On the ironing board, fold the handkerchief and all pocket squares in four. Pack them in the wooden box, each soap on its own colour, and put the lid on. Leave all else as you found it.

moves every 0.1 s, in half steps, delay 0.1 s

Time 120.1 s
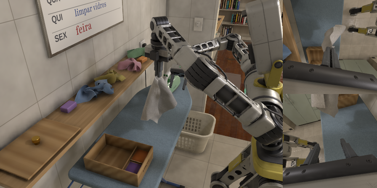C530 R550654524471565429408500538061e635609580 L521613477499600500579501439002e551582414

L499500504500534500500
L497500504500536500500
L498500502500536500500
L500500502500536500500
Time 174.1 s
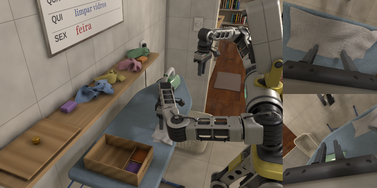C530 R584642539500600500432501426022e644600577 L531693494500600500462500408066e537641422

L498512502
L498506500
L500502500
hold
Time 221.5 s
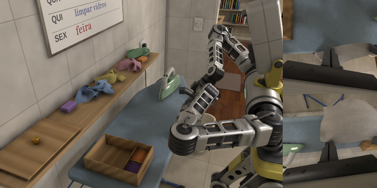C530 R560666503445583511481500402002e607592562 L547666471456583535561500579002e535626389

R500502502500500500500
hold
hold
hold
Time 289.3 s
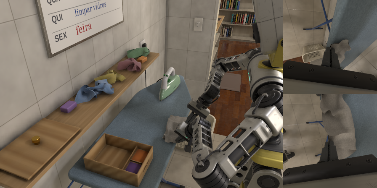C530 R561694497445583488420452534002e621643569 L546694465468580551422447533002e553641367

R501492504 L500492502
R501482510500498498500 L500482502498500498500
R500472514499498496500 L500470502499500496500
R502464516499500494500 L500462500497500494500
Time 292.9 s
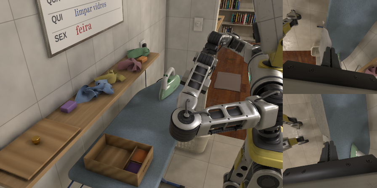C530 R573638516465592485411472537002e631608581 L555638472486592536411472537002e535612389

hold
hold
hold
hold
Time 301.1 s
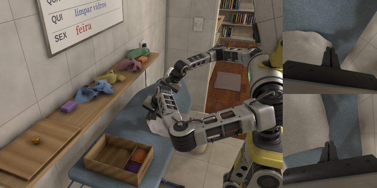C530 R531678534453588494416457535002e618625575 L512678489471588538417457535002e537629397

R530500490503500506500 L530500488501498506500
R532502490503500504500 L532500488501498506500
R532502490503502504500 L532502488499500506500
R532502488 L530504486499500504500
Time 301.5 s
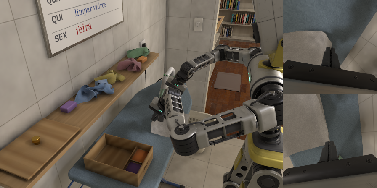C530 R537678532449586497418453534002e622625577 L518678486467586539419453534002e538629393

R532502488502500502500 L532504486502500502500
R532502486501500504500 L532502486502500502500
R532504486 L532504486
R532506488 L532506486500500502500
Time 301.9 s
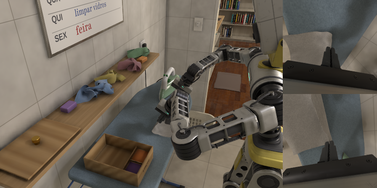C530 R544678529447585498420451534002e627626578 L525678483465585540420451534002e539631390

R532506488 L532506488500500502500
R534508488500500498500 L530508488500500502500
R532510488501500496500 L530510486500500502500
R530512488499500496500 L532512486
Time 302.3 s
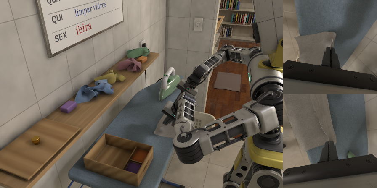C530 R551680526447585498420451534002e631626579 L532680480464584540420450534002e540633388

R530514488 L530514488
R530516488500500498500 L530516488500500502500
R528518490500500498500 L528518490
R528520490 L526520489
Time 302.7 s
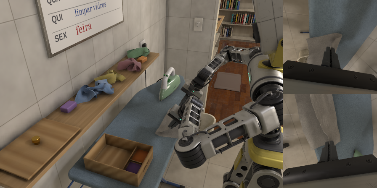C530 R558683523449586497419453534002e633628579 L539683478463584540421449534002e542635386

R526522489e508502501 L526524489
R523524491 L524524489
R521524493 L521524491
R519524492498500498500 L517524492500498498500
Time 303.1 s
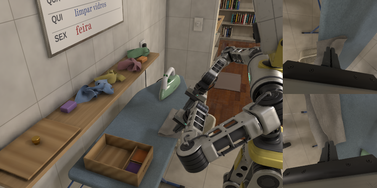C530 R563688521449586497419453534002e635629579 L544688475463584540421449534002e543639384

R515520494 L513518494
R508514497500500498500 L509512495498500498500
R504506499500500498500 L506508499
hold
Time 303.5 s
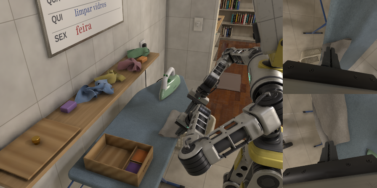C530 R566692520450587496418455535002e636631578 L547692474464584540420450533002e545641384

hold
hold
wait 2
R500500500500500500536 L500500500500500500536
hold
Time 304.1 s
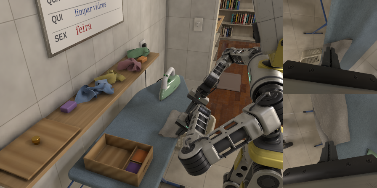C530 R566692520451587496418455535002e636631578 L547692474464585539420450534002e545641384

L500498500
hold
L500498500
R502496500 L500496498
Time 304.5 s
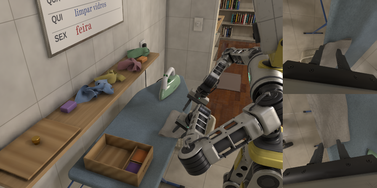C530 R566692520451587496418455535038e636631578 L547692474464585539420450534038e545641384

R506490499502500502500 L505490495
R512484500 L509482491502498500500
R518476500 L514474488
R520468501 L518470486500504502500
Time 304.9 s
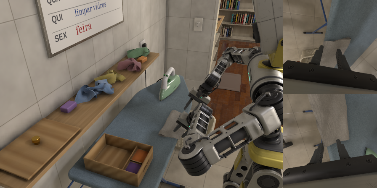C530 R568689520450587497418454534038e637630579 L548689473464584540420450533038e545641383

R513470506499500496500 L517472492493516507500
R501476508499500490500 L516474502487528510500
R491480511500502488500 L517476512480538515500e474466531
R484482512500502486500 L516476518477546519500
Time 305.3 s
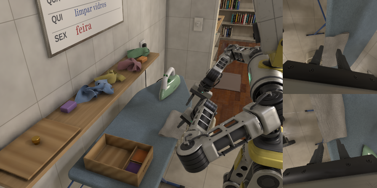C530 R570683521454589497416458535038e639626580 L552683472465585540429448547038e543637383

R482484514500502486500 L517478524475550521500
R480488514500502486500 L517482526475552521500
R478492513500502484500 L515486526477552521500
R479492509502502486500 L513490526477550521500
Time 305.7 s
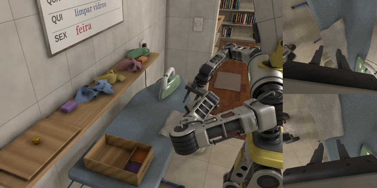C530 R566680524464593497413467536038e634624580 L556678477465586537462451578038e538629393

R479494507502502486500 L512492528479550521500
R479496507500502486500 L512492530479550521500
R477496509500502488500 L514494530481548522500
R477496507502502488500 L512494532481546522500
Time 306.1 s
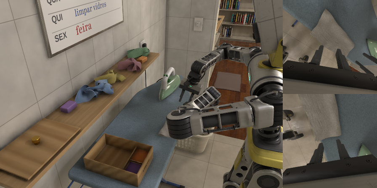C530 R561679526474597498410477538038e627624579 L558677483465586537502461592038e535623404

R477498505502502488500 L512494532481546522500
R479498505501500490500 L512496532483546522500
R481500506501500490500 L514498532483546522500
R483500506501500490500 L514500532481546524500
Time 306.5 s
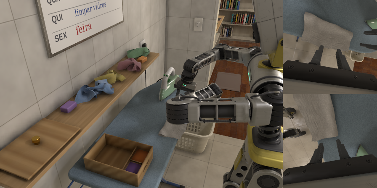C530 R556678528482598499409484538038e620624577 L561676490463585538540477589038e535616414

R485502504501502490500 L514500530480544526500
R486506502503502492500 L514504530482544526500
R486508500503500492500 L514506528482544526500
R488508502501500492500 L514508528480544526500
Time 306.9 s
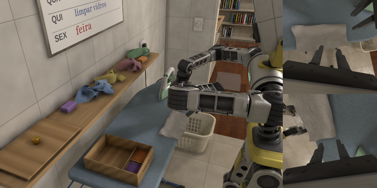C530 R553679528489599500408490539038e615624574 L564676497460583539570500571038e537610425

R488510502501500492500 L514508528478544527500
R488510500501500494500 L516510530478544527500
R490510499501500494500 L516512528480544528500
R494510499501500494500 L514512528478544529500
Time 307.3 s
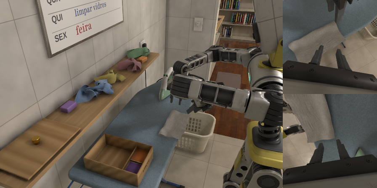C530 R550681529495600501408495539038e611625572 L568678503456580541587526542038e542605436

R494510501501500496500 L516514530477544533500
R494512501500500498500 L518518531477544533500e532502549
R494512499500500498500e491498495 L518522531475542533500e526534534
R496512497498500498500e494496497 L516524528478540531500e517554526
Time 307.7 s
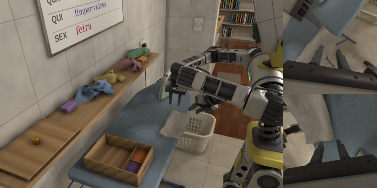C530 R549683529498600501408498539038e609626570 L571681509451576543586549511038e549602448

R496510499498500498500 L515524526480536530500e517554520
R500512500 L509526523482530526500e513552512
R500510500 L504526519488520517500e509546505
R500510500 L498524516492512511500e504540499
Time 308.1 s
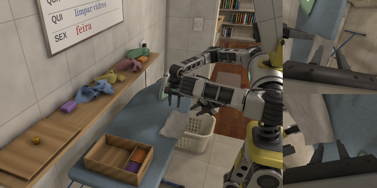C530 R548686528500600500408500539038e607625570 L574688515446571545571567478038e552613452

R498506500 L494518511495508507500e504522501
R500506500 L495514507e504510503
L497508504500502500500
hold
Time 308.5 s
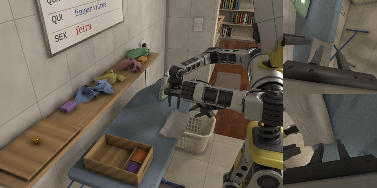C530 R548688528499600500408499539038e607626570 L573691517445570546566570472038e554619452

L500500500500500500500
hold
L500500500500500500516
L498504502
L496508503
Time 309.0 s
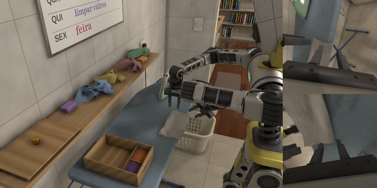C530 R548687528499600500408499538038e607626570 L573692518446570546566569472053e554619452

L495514505
L493518507
L489520511
L487520510498500500500
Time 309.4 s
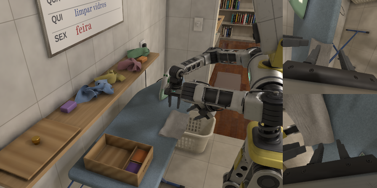C530 R548687528499600500408499539038e607626570 L572695519445570546566570472054e554620453

L484518512
L482516512
L478510511
L476502511
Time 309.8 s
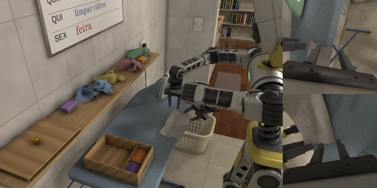C530 R548687528499600500408499539038e607626570 L568699522445571545566569472054e555622453

L481496510
L487494508
L496488503
L500484500
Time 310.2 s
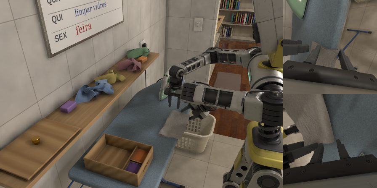C530 R548687528499600500408499539038e607626570 L564698524446571545566569472054e554621453

L502482498
L502484498
L502488500
L500492500e498500498
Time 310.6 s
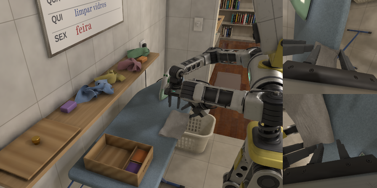C530 R548687528499600500408499539038e607626570 L565694523446571545566569472054e553619452

Le499508496
hold
hold
hold
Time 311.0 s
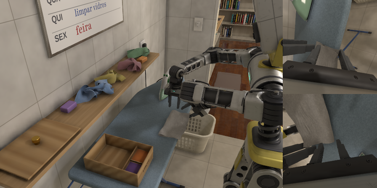C530 R548687528499600500408499539038e607626570 L565694523445571545566569472054e553619452

L502500500500500500495
L504502499
L506504499502500500500
L506506499502500500495
L508506499
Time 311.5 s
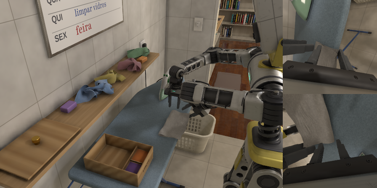C530 R548687528499600500408499539038e607626570 L566694523445570545566570472049e553620452

L508504497500500500495
L509504495
L511504495500500500495
hold
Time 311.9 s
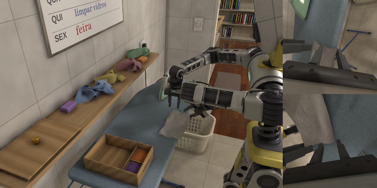C530 R548687528499600500408499539038e607626570 L567695523445570546566570472039e554621452

L504500501500500500495
hold
L500500500500500500495
hold
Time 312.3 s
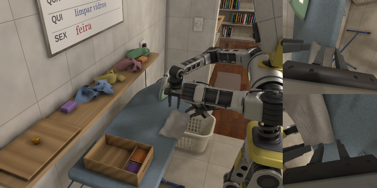C530 R548687528499600500408499539038e607626570 L568695522445570546566570472029e554621453

L500500500500500500495
hold
L500500500500500500495
hold
